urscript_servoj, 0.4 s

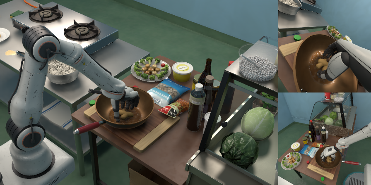R joints 14 13 131 -93 -26 75, 560 -25 49, 2 0 -100, 92 39 2, 74, tips 21 18 176, 30 113 178, 6 114 178, -18 114 172, -39 116 155. Torso joints 431. Camera -419 -940 1236, 60 50 -62, 64 -77 1
servoj([0.2516, 0.2311, 2.2831, -1.6200, -0.4461, 1.3173])
rq_move(116)
set_thumb([0.021, 0.018, 0.176])
set_index([0.030, 0.113, 0.178])
set_middle([0.006, 0.114, 0.178])
set_ring([-0.018, 0.114, 0.172])
set_little([-0.039, 0.116, 0.155])
set_torso([0.431])

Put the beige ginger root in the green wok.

servoj([0.2507, 0.1877, 2.2758, -1.7367, -0.4584, 1.4510])
rq_move(118)
set_thumb([0.021, 0.019, 0.176])
set_ring([-0.018, 0.115, 0.172])
